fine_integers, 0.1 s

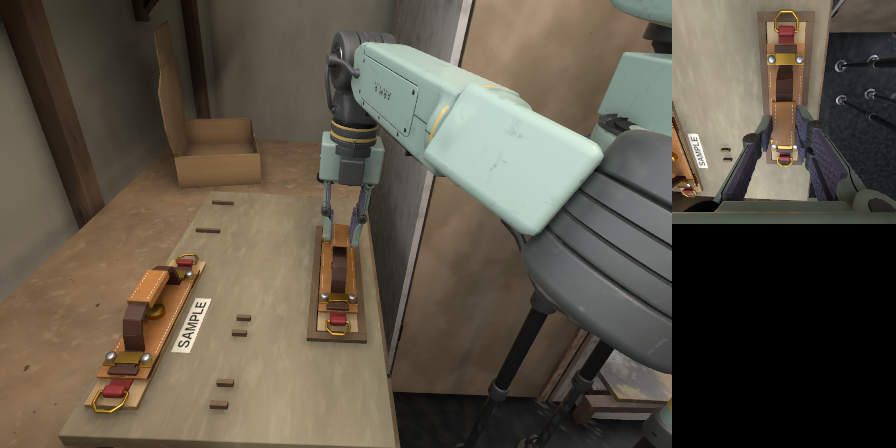R 565 -137 116, 4 -1 -100, -98 19 -4, 28. Base. Camera 684 340 436, -19 -82 -53, -98 19 6
56457,-13692,11640,-19878,24021,-456,2817,0,0,0

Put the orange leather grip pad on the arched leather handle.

56212,-13687,11293,-19525,23738,-1204,1820,1,1,1
